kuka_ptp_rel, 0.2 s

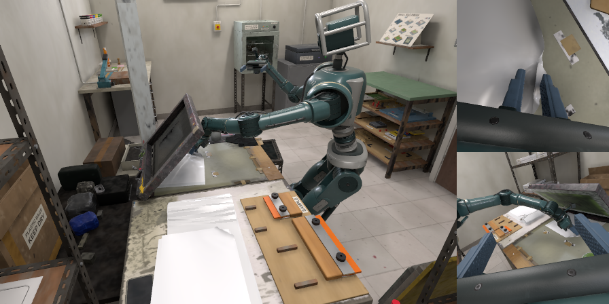R joints 44 41 -1 92 -55 88 -43, 467 -229 375, 7 99 -7, 100 -8 -5, 110. L joints 80 30 -98 68 -112 45 37, 670 177 35, 53 -13 -84, -21 -98 2, 23. Torso joints 371. Base. Camera 88 1324 701, 28 -84 -47, -95 -31 -2

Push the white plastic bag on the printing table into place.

L: PTP_REL {A1 -1.22, A2 -0.76, A3 -0.13, A4 -1.21, A5 -0.70, A6 -1.07, A7 0.17}
